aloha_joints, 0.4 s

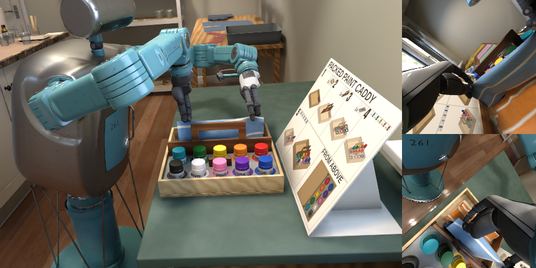R joints 130 31 -90 119 110 -78 -14, 418 -79 131, 17 -40 -90, -15 89 -42, 0, tips 17 43 121, 21 58 124, 5 40 122. L joints 102 27 -77 87 104 -41 -29, 610 -45 126, 19 -39 -90, -15 90 -42, 0, tips 16 -54 122, 21 -68 125, 5 -41 122. Torso joints 135. Base. Camera 654 -983 518, -19 89 -42, 98 18 -7
[1.789, 0.463, -1.345, 1.524, 1.822, -0.713, -0.512, 0.00, 0.016, -0.054, 0.122, 0.021, -0.068, 0.125, 0.005, -0.041, 0.122, 2.276, 0.535, -1.569, 2.074, 1.926, -1.361, -0.244, 0.00, 0.017, 0.043, 0.121, 0.021, 0.058, 0.124, 0.005, 0.040, 0.122, 0.135, 0.000, 0.000, 0.000]

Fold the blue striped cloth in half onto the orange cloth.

[1.741, 0.542, -1.322, 1.576, 1.840, -0.723, -0.562, 0.00, 0.016, -0.059, 0.119, 0.021, -0.060, 0.123, 0.004, -0.042, 0.123, 2.256, 0.448, -1.591, 2.056, 1.883, -1.319, -0.185, 0.00, 0.016, 0.043, 0.121, 0.021, 0.056, 0.123, 0.004, 0.042, 0.123, 0.136, 0.000, 0.000, 0.000]
